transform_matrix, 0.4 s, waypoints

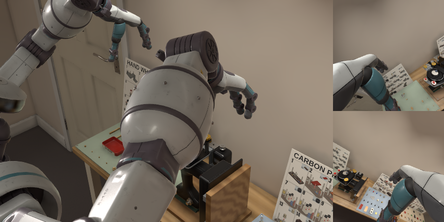R 566 -386 1358, 0 0 -100, 100 0 0, 119, tips 21 -14 152, 30 130 154, 6 130 155. L 648 130 1337, 0 0 -100, -100 0 0, 119, tips 21 14 152, 30 -130 154, 6 -130 154. Base. Camera -37 -961 1948, 50 66 -56, 78 -62 -4
right matrix: -0.001 1.000 -0.004 0.566 1.000 0.001 -0.001 -0.386 -0.001 -0.004 -1.000 1.358; gripper: 0.119; thumb: 0.021 -0.014 0.152; index: 0.030 0.130 0.154; middle: 0.006 0.130 0.155
left matrix: 0.000 -1.000 0.002 0.648 -1.000 0.000 0.002 0.130 -0.002 -0.002 -1.000 1.337; gripper: 0.119; thumb: 0.021 0.014 0.152; index: 0.030 -0.130 0.154; middle: 0.006 -0.130 0.154
base: 0.000 0.000 0.000

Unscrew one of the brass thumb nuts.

right matrix: 0.000 1.000 0.001 0.566 1.000 0.000 0.000 -0.385 0.000 0.001 -1.000 1.359
left matrix: 0.001 -1.000 -0.001 0.648 -1.000 -0.001 0.000 0.131 0.000 0.001 -1.000 1.337
base: 0.018 -0.035 0.039
